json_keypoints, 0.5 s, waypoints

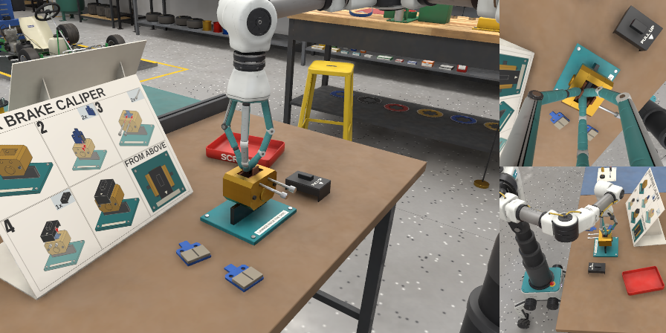R 518 -83 123, 0 0 -100, -100 7 0, 1, tips 0 -10 199, 4 3 199, -5 3 199. Base. Camera 74 613 527, 48 -76 -44, -84 -54 2
{"arm": {"points": [517.1, -82.6, 242.9, 528.0, -83.6, 122.9, 507.0, -82.1, 122.8], "thumb": [0.0, -10.0, 199.5], "index": [3.9, 2.7, 199.5], "middle": [-5.2, 2.9, 199.0]}, "base": [0.0, 0.0, 0.000]}

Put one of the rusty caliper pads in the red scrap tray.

{"arm": {"points": [517.7, -82.8, 296.7, 536.8, -84.4, 176.8, 499.5, -81.7, 176.7], "thumb": [0.0, 8.0, 192.8], "index": [-17.4, -10.0, 188.7], "middle": [15.2, -8.8, 189.4]}, "base": [0.0, -0.1, 0.000]}
